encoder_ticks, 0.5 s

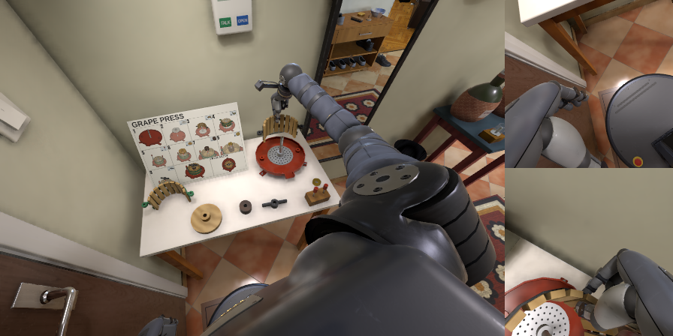R joints 36 50 -17 66 42 -76 21, 558 -574 191, -19 12 -97, 85 -47 -23, 1, tips 16 34 124, 16 56 126, 6 46 63, -10 43 56, -22 42 51. L joints -35 12 -14 132 8 -85 15, 178 126 61, -48 -8 -87, -88 13 47, 96, tips 15 12 123, 21 -106 124, 4 -106 125, -13 -107 122, -28 -104 102. Torso joints 795. Base. Head -39 53. Camera 87 -80 743, 48 -36 -80, -63 -78 -3
2459,2622,1856,2801,2523,1179,2286,1,16,34,124,16,56,126,6,46,63,-10,43,56,-22,42,51,1650,2187,1889,3548,2140,1082,2219,96,15,12,123,21,-106,124,4,-106,125,-13,-107,122,-28,-104,102,795,0,0,2048,1605,2650

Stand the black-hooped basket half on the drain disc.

2435,2580,1851,2694,2498,1292,2259,0,18,49,119,19,41,121,6,46,63,-10,43,56,-22,42,50,1646,2185,1885,3551,2132,1083,2221,96,15,12,123,21,-106,124,4,-106,125,-13,-107,122,-28,-104,102,795,0,0,2048,1605,2650
